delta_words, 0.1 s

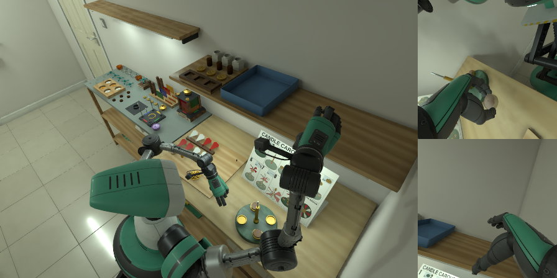R 227 457 482, 18 64 75, 58 -68 45, 96, tips 15 -12 123, 21 106 124, 4 106 125, -13 107 122, -28 104 102. L -40 1054 643, 15 99 3, -39 3 92, 32, tips 15 -23 124, 23 -69 125, 7 -70 125, -10 -43 56, -22 -42 51. Base. Camera 1133, -6 70 71, 100 9 0

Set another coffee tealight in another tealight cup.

R left 1 near 1 tipaway 0i500500500m500500500r500500500 L right 44 up 2 near 42 cw 9 close 15t501490498i499504499m500504499r500500500l500500500 B500500500
